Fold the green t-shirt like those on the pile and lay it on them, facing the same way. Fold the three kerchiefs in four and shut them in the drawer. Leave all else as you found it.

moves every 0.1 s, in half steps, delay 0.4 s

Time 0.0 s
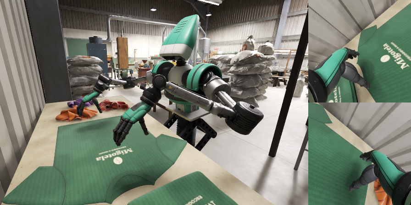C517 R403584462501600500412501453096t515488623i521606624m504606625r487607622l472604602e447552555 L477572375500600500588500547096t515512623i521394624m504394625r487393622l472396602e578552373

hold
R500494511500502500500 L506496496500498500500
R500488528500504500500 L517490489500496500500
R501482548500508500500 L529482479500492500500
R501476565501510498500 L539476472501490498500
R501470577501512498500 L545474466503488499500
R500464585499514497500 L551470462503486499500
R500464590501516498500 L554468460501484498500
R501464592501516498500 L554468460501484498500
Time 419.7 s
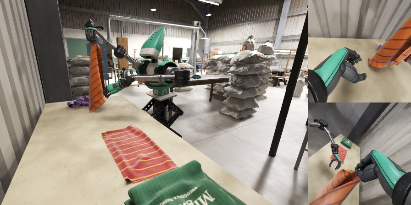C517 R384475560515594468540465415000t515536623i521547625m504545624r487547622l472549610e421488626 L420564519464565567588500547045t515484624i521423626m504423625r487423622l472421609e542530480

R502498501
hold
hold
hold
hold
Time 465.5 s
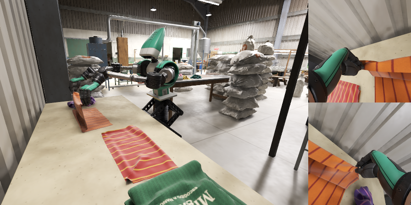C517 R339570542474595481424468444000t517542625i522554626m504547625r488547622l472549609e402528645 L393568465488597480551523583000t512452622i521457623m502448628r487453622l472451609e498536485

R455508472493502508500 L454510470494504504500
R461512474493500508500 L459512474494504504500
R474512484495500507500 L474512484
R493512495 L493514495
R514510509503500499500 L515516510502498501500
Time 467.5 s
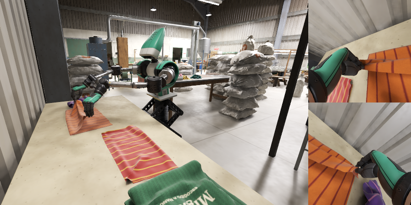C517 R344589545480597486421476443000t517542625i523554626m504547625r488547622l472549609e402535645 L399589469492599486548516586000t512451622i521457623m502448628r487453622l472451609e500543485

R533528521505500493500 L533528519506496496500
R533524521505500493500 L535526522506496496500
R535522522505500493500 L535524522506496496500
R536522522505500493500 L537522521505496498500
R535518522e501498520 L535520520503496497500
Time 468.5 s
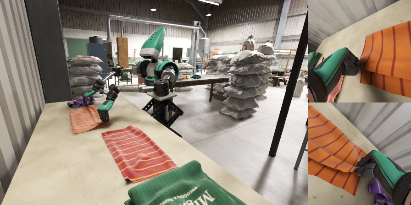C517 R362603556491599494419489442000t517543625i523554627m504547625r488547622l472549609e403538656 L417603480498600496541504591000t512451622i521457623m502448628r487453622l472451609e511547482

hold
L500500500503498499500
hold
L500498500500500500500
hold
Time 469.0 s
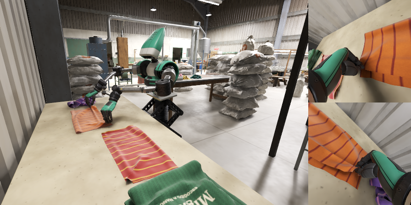C517 R365604558493600495419491442000t517543625i523555627m504547625r488547622l472549609e403538658 L420604481498600496541504591000t512451622i521457623m502448628r487453622l472451609e513547482

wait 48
R503500503 L501502503
R507502505497498501500 L505502504
R510504508496500505500 L507504505
R514504509495500507500 L509504505
R517506513495500507500 L511504506
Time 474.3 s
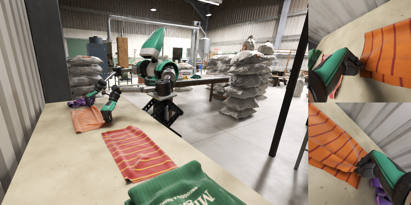C517 R365604558493600495419491442000t517543625i523555627m504547625r488547622l472549609e403538658 L420604481499600497541503591000t512451622i521457623m502448628r487453622l472451609e513547482

R517506513495500507500 L511504506
R517504511495500507500 L510506508
R515504510496500505500 L508506507
R512504509496500505500 L507504505
R508502507 L506502502
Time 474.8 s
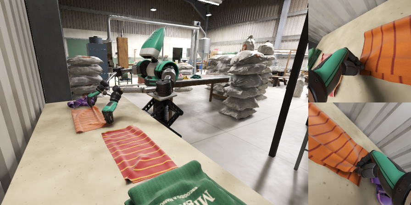C517 R368605560488599491420485442000t517543625i523554627m504547625r488547622l472549609e404540663 L422605483499600497540503591000t512451622i521457623m502448628r487453622l472451609e515547482

hold
L502500501
hold
hold
hold
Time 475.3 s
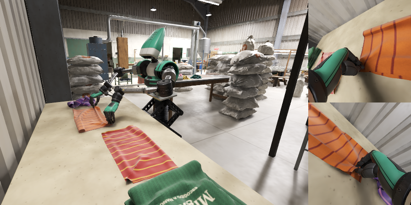C517 R371606563484598488421480443000t517543625i523554627m504547625r488547622l472549609e405542666 L424607484499600497541503591000t512451622i521457623m502448628r487453622l472451609e516548481

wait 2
Rt504538478i496476489 Lt508471482r500499500
Rt502525487i497486493m501499497r499507501l498507502 Lt506484491i499505497m502507495r499492501l498493501
Rt499497498i498507499m500516500r499517501l498518502 Lt503512501i500485502m501489498r499479502l497482502
Rt498477500i499520500m500530502r500529501l500524501 Lt503527503i501473503m501481499r498470501l500473500
Rt498470501i500520499m500525501r500521500l502522499 Lt503533504i500473502m501478498r501481500
Rt499476501m500515499r501509499 Lt503529502i500478501m502484498r502492498
Rt500491500i500506499m500505499r501504499l501507499 Lt501512500i499489499m501492499r502496498l502495499
Rm500502500 Lt500503500m501498500
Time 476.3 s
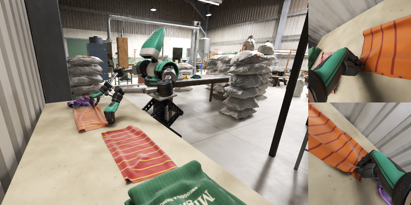C517 R371606563484598488421480443000t516543623i521559626m504556625r487559623l470561611e405542666 L424607484499600497541503591000t511453620i521453623m502442626r486440623l470439611e516548481

Li500498500r500497500
Ll500499500
hold
hold
hold
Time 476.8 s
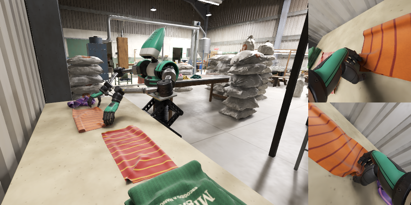C517 R371606563484598488421480443046t515516625i521577625m504577625r488577622l472579610e405542666 L424607484499600497541503591045t515484624i521423625m504423625r488422622l473421609e516548481

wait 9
R502500501 L500498500
R510496508 L502486501
R521492517 L506472502
R528484523e504486523 L509462504500506500500
R531476525501500496500 L512458509500512500500
R529466524505500493500 L514454514503520499500
R528458521508500490500 L516454521503528499500
R524450520508500490500 L516456525503530499500
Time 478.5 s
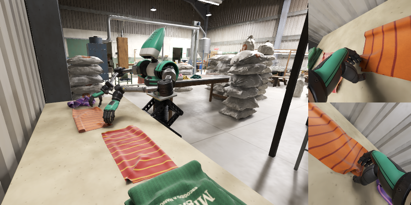C517 R374605566483598488421480443046t515517625i521577625m504577625r488577622l472579610e406541669 L425602484499600497542503591045t515484624i521423625m504423625r488422622l473420609e517546481

R523448519508500490500 L515456529503530499500
R522450521508500490500 L512458530503530499500
R520450520506500489500 L510460530503532499500e522478498
R517452522505500491500 L510462530501532498500
R515456523504502495500 L510462530501530498500
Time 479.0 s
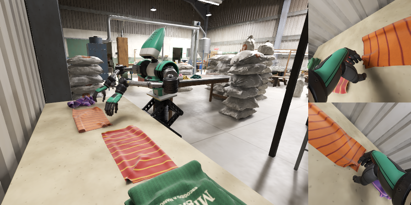C517 R382593572491599494419489442046t515517625i521577625m504577625r488577622l472579610e407535675 L429590490499600499563501578045t515484624i521423625m504423625r488422622l473420609e526541479

R514458525e510478519 L508462529501530498500
R513458527501502498500 L506462528500530500500
R513458528501502496500 L503462531502530501500
R510460530503504497500 L503464531502530501500
R508462529 L501464530500532500500
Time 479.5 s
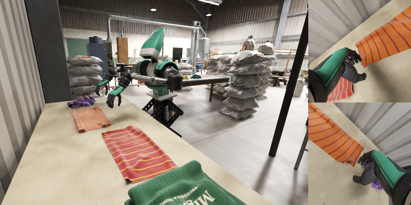C517 R386582577496600498418496442046t515517625i521577625m504577625r488577622l472579610e408531679 L431580498500600500581500559045t515484624i521423625m504423625r488422622l473420609e530537479

R506462530503502497500 L501466530500530500500
R504464529501502496500 L501470532502528501500
R503470527501502498500 L500472528500524500500
R500476522501502498500 L499478521500520500500
R501482515 L498484516500516500500
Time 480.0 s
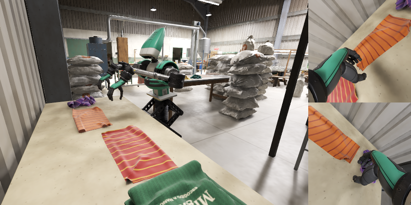C517 R389571585498600499417498444046t515517625i521577625m504577625r488577622l472579610e412527685 L432570506500600500594500533045t515484624i521423625m504423625r488422622l473420609e533534479

R501490509 L499492508
hold
L500500500
hold
hold
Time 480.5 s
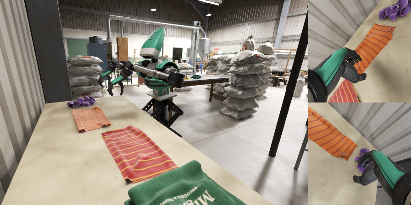C517 R390564591500600499416499445046t515517625i521577625m504577625r488577622l472579610e416525691 L432564512500600499599500514045t515484624i521423625m504423625r488422622l473420609e532533479

B499494500
R500500500 B498484500
B497474500
B495465499
B494457499
B493451499
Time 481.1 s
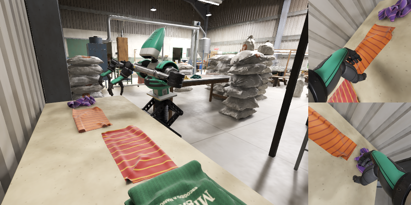C517 R389564593500600500416500445046t515517625i521577625m504577625r488577622l472579610e414525694 L432565514499600500599501514045t515484624i521423625m504423625r488422622l473420609e531533482

B493449499
B493450499
B494453499
B494457499
B495465499
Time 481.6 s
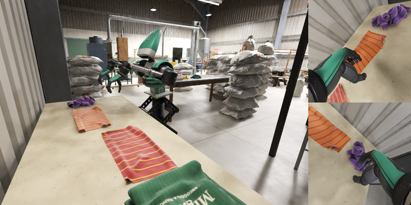C517 R380564617500600500416500446046t515517625i521577625m504577625r488577622l472579610e406525716 L422565537500600500599500514045t515484624i521423625m504423625r488422622l473420609e522533504

B496475500
B498486500
hold
hold
hold
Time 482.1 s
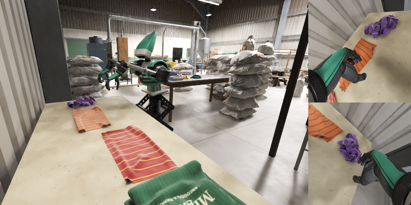C517 R373564638500600499416500446046t515517625i521577625m504577625r488577622l472579610e399525736 L414564558500600499599500514045t515484624i521423625m504423625r488422622l473420609e514533523

hold
hold
hold
hold
hold
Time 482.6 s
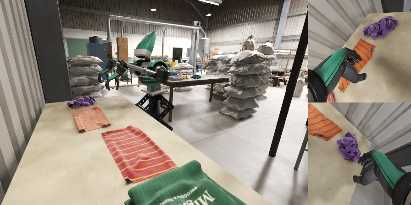C517 R373564638500600500416500446046t515517625i521577625m504577625r488577622l472579610e399525737 L414565558500600500599500514045t515484624i521423625m504423625r488422622l473420609e514533524

R501500503 L485500505500496500500t500502500i500497500m500497500r500498500l500498500
R501500509500498500500 L467502513500492500500
R499500513500496500500 L452504520500486500500i500498500l500498500
R499500513500496500500 L441508525500482500500
R501500513500496500500 L434512526500480500500
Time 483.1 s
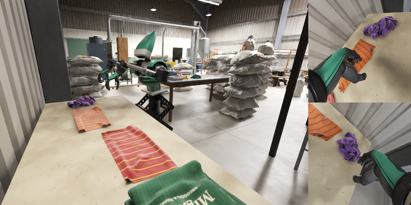C517 R373564638500600500416500446046t515517625i521577625m504577625r488577622l472579610e399525737 L414565558500600500599500514045t515484624i521423625m504423625r488422622l473420609e514533524

R503500516500496500500 L428516526500480500500
R502500518500496500500 L427520528499478502500
R502498518500496500500 L429522529499478502500
R502498518500496500500 L430526527500478500500e421502534
R504500517500494500500 L432526526500478500500
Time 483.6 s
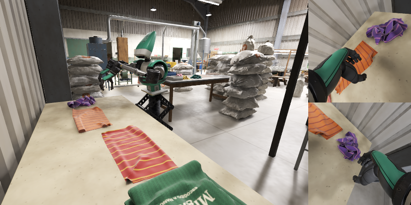C517 R373564642500600500418500443046t515517625i521577625m504577625r488577622l472579610e402526741 L397568565500600500595499531050t515485624i521421625m504420625r488420622l473418609e492536527

R504500517 L435528525499478502500
R504500519501496498500 L436532523497478501500
R503498520494494493500 L436534521497476501500
R503500520487494489500 L438538522499472502500
R502500522484494485500 L442544523499472502500
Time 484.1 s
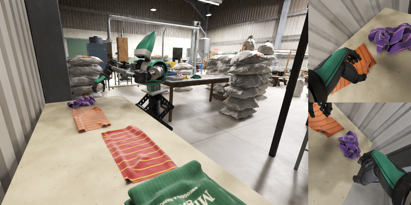C517 R374564646500600500420499439046t515517625i521577625m504577625r488577622l472579610e406527746 L378575572501600501587499550050t515485624i521421625m504420625r488420622l473418609e470537537

R502500522484492485500 L445550520499472502500
R505500521485492488500 L449552517499474502500
R504500517487494489500 L456548513499476502500
R503500514489496489500 L466540511500482500500
R502498511492498493500 L474530507500486500500
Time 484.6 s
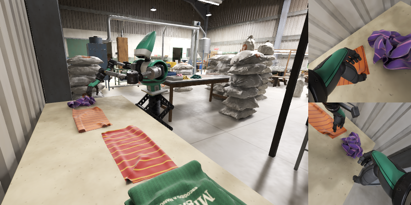C517 R375564651510599490424500435046t515517625i521577625m504577625r488577622l472579610e414529753 L362586578501600500572500570050t515485624i521421625m504420625r488420622l473418609e454541553

R502498505495498496500 L486516503
L497506501499498502500e497496503
R500500500500500500500
hold
hold
